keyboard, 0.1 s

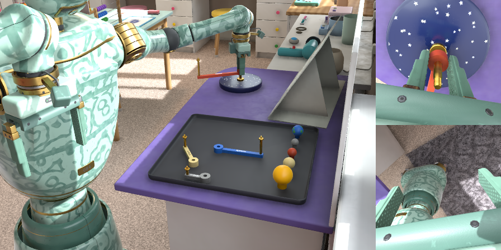R -250 376 633, 0 100 0, -60 0 -80, 110. L 177 608 1592, 0 100 0, 13 0 -99, 27. Base. Camera 671, -2 47 88, 100 5 0

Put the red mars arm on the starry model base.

L> f3 x10
